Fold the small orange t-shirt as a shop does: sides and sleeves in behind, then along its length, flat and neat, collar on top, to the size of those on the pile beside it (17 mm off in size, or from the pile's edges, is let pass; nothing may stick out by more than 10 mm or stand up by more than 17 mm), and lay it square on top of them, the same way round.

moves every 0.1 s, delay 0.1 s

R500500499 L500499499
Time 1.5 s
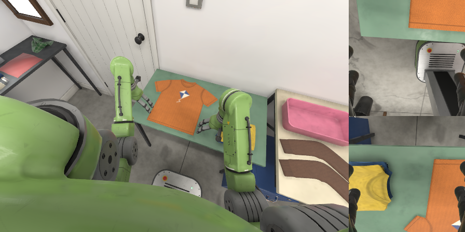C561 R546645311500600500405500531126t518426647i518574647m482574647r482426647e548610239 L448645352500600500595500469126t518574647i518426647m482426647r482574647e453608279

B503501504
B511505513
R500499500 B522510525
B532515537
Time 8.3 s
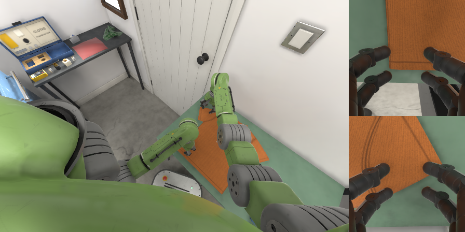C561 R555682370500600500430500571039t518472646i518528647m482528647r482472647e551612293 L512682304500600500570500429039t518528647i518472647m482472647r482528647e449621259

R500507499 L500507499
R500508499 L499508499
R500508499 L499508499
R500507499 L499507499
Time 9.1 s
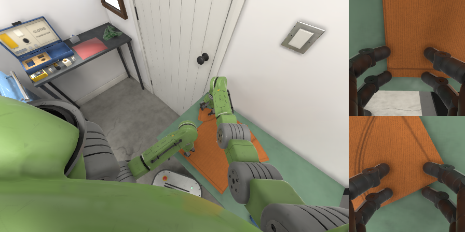C561 R555687370500600500430500571039t518472646i518528647m482528647r482472647e551612294 L511687304500600500570500429039t518528647i518472647m482472647r482528647e449622258

hold
hold
hold
L500499499
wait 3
R500501499 L500500499
R500502499 L500502499
R500502499 L500503499
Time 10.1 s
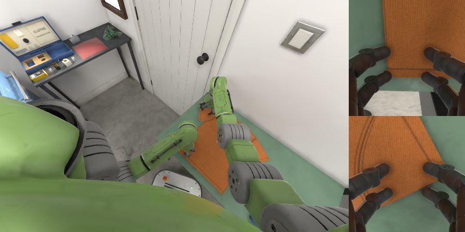C561 R555688370500600500430500571039t518472646i518528647m482528647r482472647e551612294 L512687304500600500570500429039t518528647i518472647m482472647r482528647e449622258

R500502499 L499503499
R500502499 L499502499
R499502499 L500502499
hold
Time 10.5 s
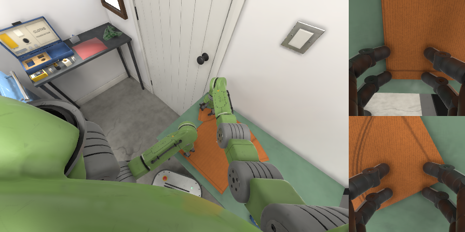C561 R555689370500600500430500571039t518472646i518528647m482528647r482472647e551612294 L511689304500600500570500429039t518528647i518472647m482472647r482528647e449623258

R500500499
L500500499
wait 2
R500501498 L500501499
R500502498 L500502499
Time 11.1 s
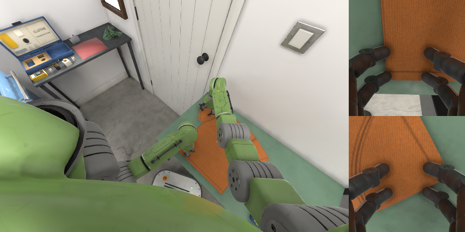C561 R555689370500600500430500571039t518472646i518528647m482528647r482472647e551612294 L511689304500600500570500429039t518528647i518472647m482472647r482528647e449623258

R500501499
hold
hold
R500501499 L500501500
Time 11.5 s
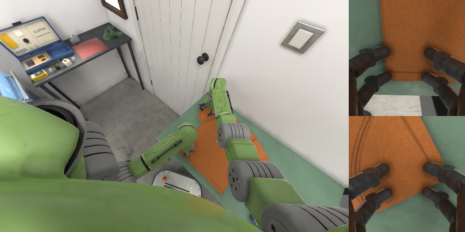C561 R555690370500600500430500571039t518472646i518527647m482528647r482472647e552612294 L512690304500600500570500429039t518528647i518472647m482472647r482527646e449623259

Rr500499500 L500502499r500501500
Ri500501500
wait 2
Rt500504500i500496500m500495500r500504500 Lt500495500i500505500m500505500r500496500
hold
Rt500504500i500496500m500495500r500504500 Lt500495500i500505500m500505500r500496500
Rt500504500i500496500m500495500r500504500 Lt500495500i500505500m500505500r500496500
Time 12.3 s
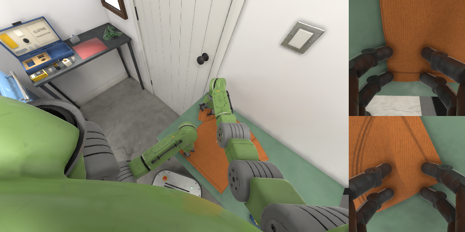C561 R555690370500600500430500571033t518475646i518524646m482523647r482475646e551612295 L512690304500600500570500429031t518523647i518476647m482476647r482524646e449623259

Rt500504500i500496500m500495500r500504500 Lt500495500i500505500m500505500r500496501
Rt500505500i500496500m500495500r500504500 Lt500495500i500505500m500505500r500496501
Rt500505500i500496500m500495500r500504500 Lt500495500i500505500m500505500r500496500
Rt500505500i500496500m500495500r500504500 Lt500495500i500505500m500505500r500495500
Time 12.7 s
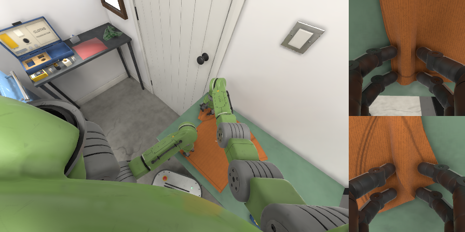C561 R555690370500600500430500571023t518481646i518520646m482518647r482480646e551612295 L512690304500600500570500429019t518517647i518482647m482482647r482520647e449623259

Rt500505500i500496500m500495500r500504500 Lt500495500i500505500m500505500r500495500
Rt500505500i500496500m500495500r500504500 Lt500495500i500505500m500505500r500495500
Rt500505500i500496501m500495500r500504501 Lt500495500i500505500m500505500r500495500
Rt500505500i500496501m500495500r500504501 Lt500495500i500506500m500505500r500496500
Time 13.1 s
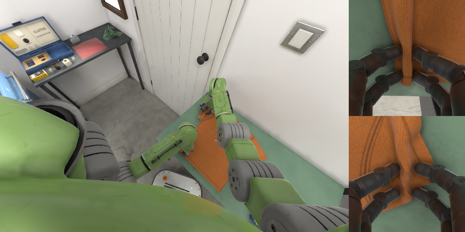C561 R555690370500600500430500571013t518486647i518515646m482512647r482484646e551612295 L512690304500600500570500429009t518511647i518487647m482487647r482514646e449623259

Rt500505500i500495500m500494500r500504500 Lt500495500i500506500m500506500r500496501
Rt500505500i500494500m500494500r500505500 Lt500494499i500507499m500506499r500495500
Rt500505500i500494500m500494500r500505500 Lt500494500i500508499m500507500r500494500
Rt500505500i500495500m500494500r500505500 Lt500494500i500508499m500507500r500494500
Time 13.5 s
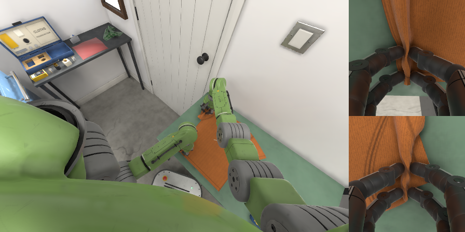C561 R555690370500600500430500571003t518491647i518510647m482507648r482488647e552612295 L512690304500600500570500429001t518507647i518490648m482492647r482510647e449623259

Rt500506499i500494499m500493499r500506499 Lt500499499i500503498m500507499r500494499
Rt500507499i500493499r500507499 L499503499i500503498m500504499r500492499
Rt500503498i500496498r500504498 Lt500495498i500507497m500506497r500495498
Rt500514493i500481491m500479489r500520491 Lt500485493i500522490m500521489r500481490
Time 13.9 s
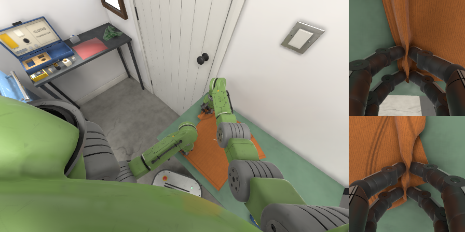C561 R555689371500600500430499571001t518493648i518510648m482506649r482488648e552612295 L512690304500600500570500429001t518507647i518490648m482492648r482510648e450623259

Rt500524486i500467480m500466478r500533481 Lt500475487i500535480m500534479r500467480
Rt500531481i500459471m500458468r500542471 Lt500470481i500543470m500542469r500459471
hold
Rr500542472 Lm500541470
Lr500460472
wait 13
R501498497500501500500 L499500500
R503494497 L498497500
